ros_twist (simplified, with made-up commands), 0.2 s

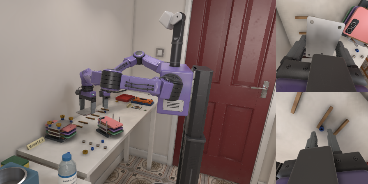R 515 -173 53, 0 0 -100, 51 -86 0, 29. L 547 97 118, 1 0 -100, -91 42 -1, 79. Base. Camera 123 1192 566, 11 -96 -27, -99 -13 6

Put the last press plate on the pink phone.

right_twist: {linear: {x: 0.000, y: 0.000, z: 0.000}, angular: {x: 0.00, y: 0.00, z: 0.00}}
right_gripper: {position: 0.029}
left_twist: {linear: {x: -0.241, y: 0.037, z: 0.042}, angular: {x: 0.00, y: 0.00, z: -0.46}}
left_gripper: {position: 0.070}
cmd_vel: {linear: {x: 0.000, y: 0.000}, angular: {z: 0.00}}
